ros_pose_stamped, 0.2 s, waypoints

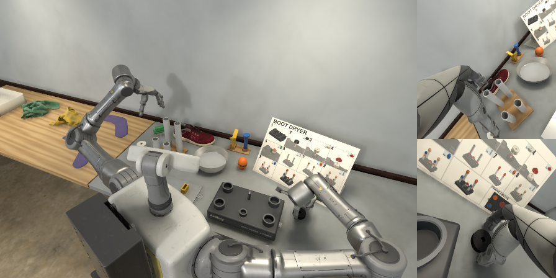R 608 -209 31, 0 0 -100, 100 0 0, 67, tips 12 9 134, 25 92 136, 7 92 135, -11 43 71. L 404 541 330, 0 0 -100, -100 0 0, 104, tips 9 10 133, 25 -112 135, 7 -113 135, -11 -113 131. Base. Camera -201 -452 993, 57 56 -60, 70 -71 -1
right_pose: {position: {x: 0.6084, y: -0.2089, z: 0.0311}, orientation: {x: -0.707, y: -0.707, z: 0.002, w: 0.001}}
right_gripper: {position: 0.0666}
right_thumb: {thumb_x: 0.0118, thumb_y: 0.0093, thumb_z: 0.1342}
right_index: {index_x: 0.0255, index_y: 0.0924, index_z: 0.1356}
right_middle: {middle_x: 0.0069, middle_y: 0.0918, middle_z: 0.1352}
right_ring: {ring_x: -0.0108, ring_y: 0.0434, ring_z: 0.0713}
left_pose: {position: {x: 0.4036, y: 0.5406, z: 0.3297}, orientation: {x: 0.707, y: -0.707, z: 0.000, w: 0.001}}
left_gripper: {position: 0.1037}
left_thumb: {thumb_x: 0.0088, thumb_y: 0.0099, thumb_z: 0.1331}
left_index: {index_x: 0.0249, index_y: -0.1125, index_z: 0.1348}
left_middle: {middle_x: 0.0065, middle_y: -0.1126, middle_z: 0.1353}
left_ring: {ring_x: -0.0114, ring_y: -0.1133, ring_z: 0.1313}
base: {forward: 0.0000, left: 0.0000, turn_left: 0.000}

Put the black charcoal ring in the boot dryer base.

right_pose: {position: {x: 0.6076, y: -0.2091, z: 0.0204}, orientation: {x: -0.707, y: -0.707, z: 0.001, w: 0.000}}
right_gripper: {position: 0.0597}
right_thumb: {thumb_x: 0.0128, thumb_y: 0.0133, thumb_z: 0.1342}
right_index: {index_x: 0.0255, index_y: 0.0884, index_z: 0.1356}
right_middle: {middle_x: 0.0069, middle_y: 0.0887, middle_z: 0.1352}
right_ring: {ring_x: -0.0105, ring_y: 0.0433, ring_z: 0.0715}
left_pose: {position: {x: 0.4035, y: 0.5407, z: 0.3297}, orientation: {x: 0.707, y: -0.707, z: 0.000, w: 0.000}}
